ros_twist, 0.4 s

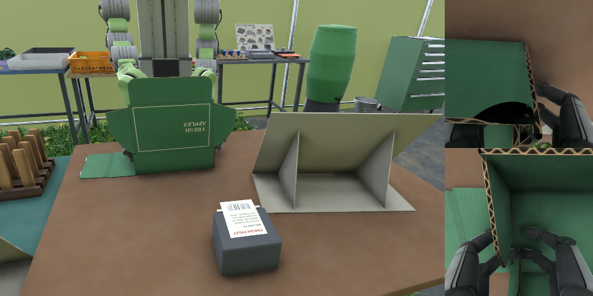R 636 -79 11, 2 -1 -100, -10 99 -1, 20, tips 19 -21 141, 18 15 140, -18 6 133, -18 -7 134. L 619 149 14, 39 4 -92, -9 100 1, 5, tips 19 11 129, 18 -10 128, -18 -11 129, -18 10 128. Base. Camera 1495 38 486, -88 16 -45, 16 99 3

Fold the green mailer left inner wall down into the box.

right_twist: {linear: {x: 0.000, y: 0.001, z: -0.002}, angular: {x: 0.00, y: 0.00, z: 0.00}}
right_gripper: {position: 0.060}
right_thumb: {thumb_x: -0.002, thumb_y: -0.021, thumb_z: 0.002}
right_index: {index_x: 0.000, index_y: 0.026, index_z: 0.001}
right_middle: {middle_x: 0.000, middle_y: 0.018, middle_z: 0.014}
right_ring: {ring_x: 0.000, ring_y: -0.017, ring_z: 0.014}
left_twist: {linear: {x: 0.000, y: 0.000, z: 0.000}, angular: {x: 0.00, y: 0.00, z: 0.00}}
left_gripper: {position: 0.000}
left_thumb: {thumb_x: 0.000, thumb_y: 0.000, thumb_z: 0.000}
left_index: {index_x: 0.000, index_y: 0.000, index_z: 0.000}
left_middle: {middle_x: 0.000, middle_y: 0.000, middle_z: 0.000}
left_ring: {ring_x: 0.000, ring_y: 0.002, ring_z: 0.001}
cmd_vel: {linear: {x: 0.000, y: 0.000}, angular: {z: 0.000}}
